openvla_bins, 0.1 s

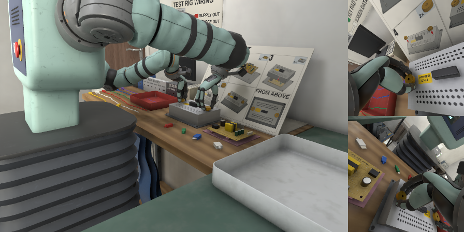R 120 -35 921, 1 95 32, -92 13 -36, 21, tips 12 21 105, 20 55 106, 5 55 105. L 30 -70 1035, 1 95 32, -38 30 -88, 20, tips 13 -23 104, 21 -55 106, 5 -55 106. Base. Camera 1144, -1 -95 -32

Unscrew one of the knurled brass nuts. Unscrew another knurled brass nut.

128 128 128 128 154 137 92 128 125 128 128 132 128 128 131 128 128 127 128 128 154 138 92 128 131 128 128 124 128 128 124 128 128 128 128
